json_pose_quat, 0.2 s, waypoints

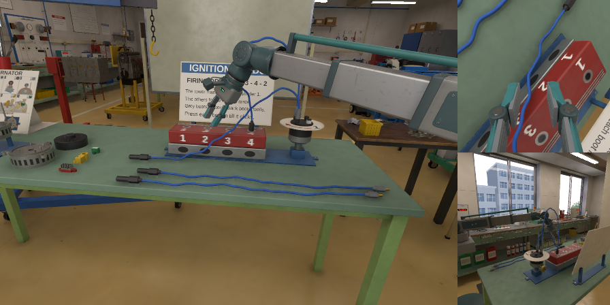R 732 -513 177, 48 -16 -86, 65 -59 48, 31. Base. Camera 612 288 389, 7 -92 -38, -100 -9 3
{"arm": {"position": [0.732, -0.513, 0.177], "rotation": [0.184, 0.870, 0.416, 0.191], "gripper": 0.031}, "base": [0.000, 0.000, 0.000]}

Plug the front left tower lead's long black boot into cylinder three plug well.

{"arm": {"position": [0.775, -0.519, 0.168], "rotation": [0.144, 0.903, 0.334, 0.231]}}
